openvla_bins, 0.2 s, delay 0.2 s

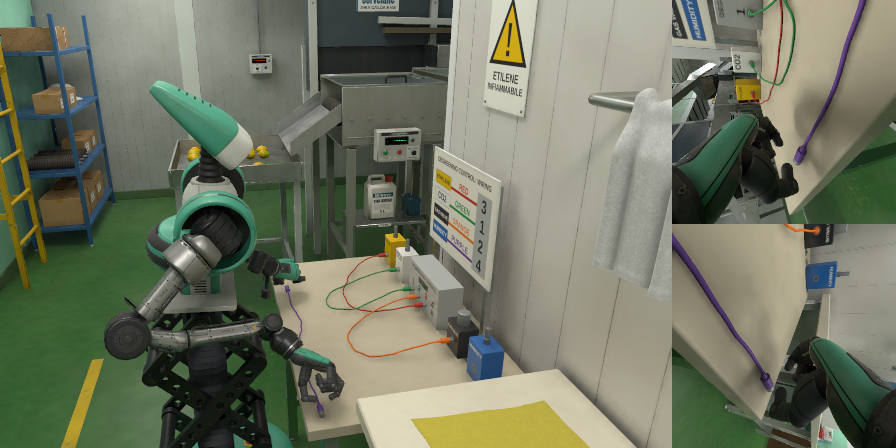R -29 427 1277, 17 90 -39, 97 -9 21, 15, tips 17 26 106, 18 68 108, 6 43 74, -10 40 66, -21 39 60. L -167 205 1867, -13 41 90, -98 7 -18, 15, tips 17 -26 106, 18 -68 107, 7 -43 74, -10 -40 66, -21 -39 60. Base. Camera 879, -1 -94 -35

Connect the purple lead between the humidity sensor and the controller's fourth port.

123 136 129 128 128 128 29 128 132 127 128 125 126 128 128 128 128 129 127 128 128 127 125 136 130 126 128 127 28 128 124 127 128 132 127 128 128 127 128 128 128 128 128 126 128 128 128
